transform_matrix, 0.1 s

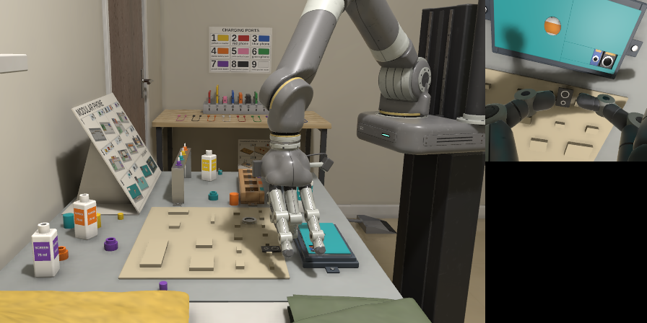R 557 344 45, -1 1 -100, 8 100 1, 28, tips 0 -27 158, 30 125 157, 0 25 160, -30 125 156. Camera 914 1213 407, -29 -93 -23, -96 29 2
matrix: -0.997 0.082 -0.013 0.557 0.082 0.997 0.014 0.344 0.014 0.013 -1.000 0.045; gripper: 0.028; thumb: 0.000 -0.027 0.158; index: 0.030 0.125 0.157; middle: 0.000 0.025 0.160; ring: -0.030 0.125 0.156

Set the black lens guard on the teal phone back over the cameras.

matrix: -0.977 0.211 -0.002 0.568 0.211 0.977 0.007 0.343 0.004 0.006 -1.000 0.041; gripper: 0.029
